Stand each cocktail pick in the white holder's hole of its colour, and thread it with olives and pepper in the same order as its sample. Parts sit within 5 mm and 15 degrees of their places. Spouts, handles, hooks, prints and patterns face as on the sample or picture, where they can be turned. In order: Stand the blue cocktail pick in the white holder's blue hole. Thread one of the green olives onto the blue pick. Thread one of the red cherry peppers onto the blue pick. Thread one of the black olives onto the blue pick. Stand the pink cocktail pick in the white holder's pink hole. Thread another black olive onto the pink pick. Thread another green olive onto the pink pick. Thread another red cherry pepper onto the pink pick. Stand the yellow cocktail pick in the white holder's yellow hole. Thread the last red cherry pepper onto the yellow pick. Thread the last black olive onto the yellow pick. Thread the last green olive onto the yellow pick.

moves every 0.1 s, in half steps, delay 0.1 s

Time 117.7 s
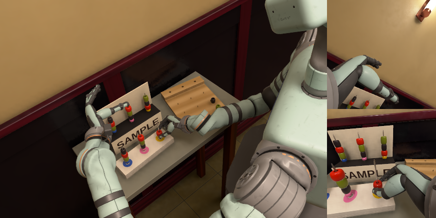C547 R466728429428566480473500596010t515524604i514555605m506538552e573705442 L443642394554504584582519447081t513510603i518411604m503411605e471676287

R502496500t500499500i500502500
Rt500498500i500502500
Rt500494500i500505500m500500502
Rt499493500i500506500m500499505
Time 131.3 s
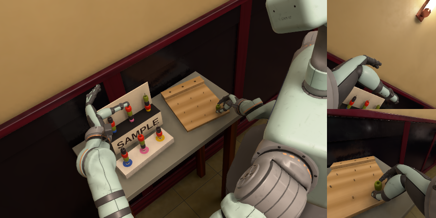C547 R526735463429568519525500597016t513520604i513559606m505537562e624702424 L443642394554504584582519447081t513510603i518411604m503411605e471676287

Rt500504500i500494500
Rt500504500i500494500
Rt500504500i500494500
Rt500499500i500497500
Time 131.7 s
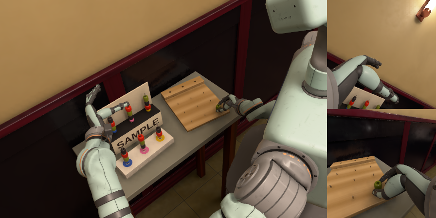C547 R526735463429568519525500597009t513523604i513554606m505537562e624702424 L443642394554504584582519447081t513510603i518411604m503411605e471676287

Rt500505499i501494498
Rt501511497i502489496m500500497
R502496500t501515495i502485494
R502484500i502487495e502498508
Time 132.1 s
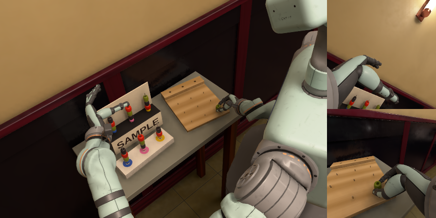C547 R526735464429568519525500597007t513524604i514551605m505537561e624701424 L443642394554504584582519447081t513510603i518411604m503411605e471676287

R500468498t501515495i502486495m500500497
R487450491500496500500
R471436482500492500500m500500497
R450436473500488500500t501514496e456520504
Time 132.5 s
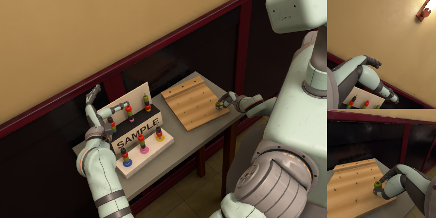C547 R524727462429568517523500597006t513525604i513551605m505537557e622703424 L443642394554504584582519447081t513510603i518411604m503411605e471676287

R433442462500484500500m500500498e441524510
R426448458500478500500e432524508
R424452456500476500500m500500498e429520511
R421456455500474502500e425516514
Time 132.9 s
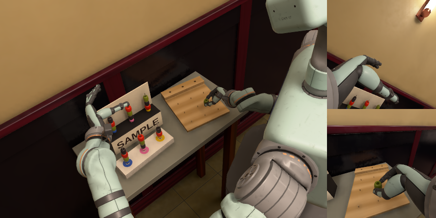C547 R509715453428569507510500600006t513525604i513551605m505537555e607708426 L443642394554504584582519447081t513510603i518411604m503411605e471676287

R421458455500474502500e421512515
R421462455500474500500m500501498e418508518
R419464455500474500500e416500534
R419468454498476500500e415492539
